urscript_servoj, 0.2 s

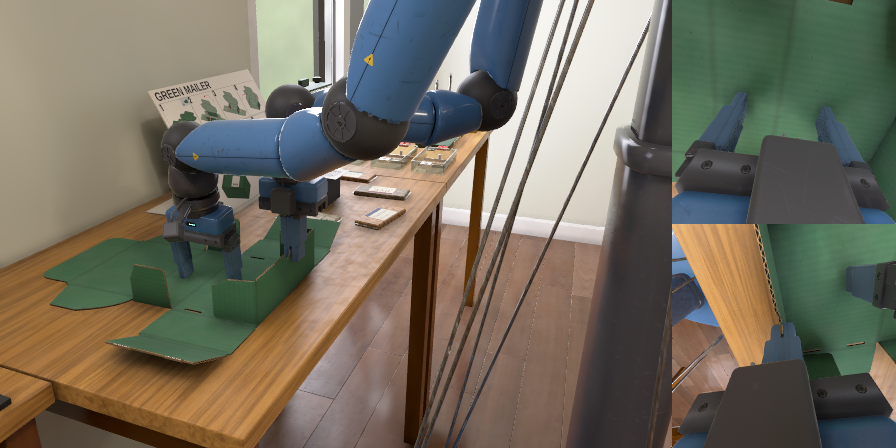R joints -35 2 95 0 -97 -51, 380 -1 64, 1 0 -100, 100 -5 1, 2. L joints -19 20 62 8 -79 -76, 519 27 18, 1 -16 -99, -100 7 -2, 83. Torso joints 783. Base. Camera 60 785 439, 28 -89 -36, -95 -30 0
servoj([-0.6181, 0.0386, 1.6498, -0.0008, -1.6848, -0.8984]) # right
rq_move(249) # right
servoj([-0.3368, 0.3420, 1.0879, 0.1475, -1.3702, -1.3313]) # left
rq_move(30) # left
set_torso([0.783])
set_base([0.000, 0.000, 0.0000])

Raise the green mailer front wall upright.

servoj([-0.6140, 0.0458, 1.6152, 0.0033, -1.6646, -0.8957]) # right
rq_move(254) # right
servoj([-0.3264, 0.3469, 1.0890, 0.1452, -1.3676, -1.3330]) # left
rq_move(1) # left
set_torso([0.781])
set_base([0.000, 0.000, 0.0002])
